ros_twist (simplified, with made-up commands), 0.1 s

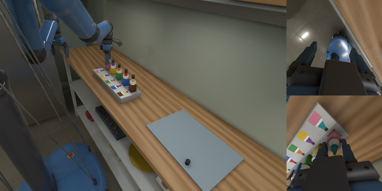R 481 236 108, 0 0 -100, 59 81 0, 41. L 227 449 116, 3 4 -100, 66 -75 -1, 94. Base. Camera 9 -704 555, 55 61 -57, 78 -61 10

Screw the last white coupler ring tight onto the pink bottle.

right_twist: {linear: {x: 0.000, y: 0.000, z: 0.000}, angular: {x: 0.00, y: 0.00, z: 0.00}}
right_gripper: {position: 0.029}
left_twist: {linear: {x: 0.000, y: 0.000, z: 0.000}, angular: {x: 0.00, y: 0.00, z: 0.00}}
left_gripper: {position: 0.094}
cmd_vel: {linear: {x: 0.000, y: 0.000}, angular: {z: 0.00}}
